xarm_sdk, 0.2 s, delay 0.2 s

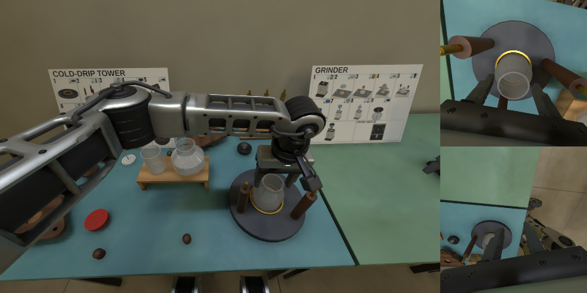R 278 -396 252, -6 16 -98, -93 -37 0, 38. L 355 -140 113, 1 0 -100, 1 100 0, 72. Base. Head 0 46. Camera 121 0 493, 69 0 -72, 0 -100 0
right.set_servo_cartesian([277.5, -396.4, 251.8, -179.9, 10.1, -68.4])
right.set_gripper_position(294)
left.set_servo_cartesian([354.7, -139.7, 113.4, -180.0, 0.4, 179.2])
left.set_gripper_position(560)
base.move(0.0, 0.0, 0.0)
head.move(0.0, 46.0)

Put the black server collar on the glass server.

right.set_servo_cartesian([277.4, -396.3, 251.8, -179.9, 10.1, -68.4])
left.set_servo_cartesian([407.5, -147.5, 144.6, -180.0, 10.8, 171.8])
head.move(0.0, 46.1)
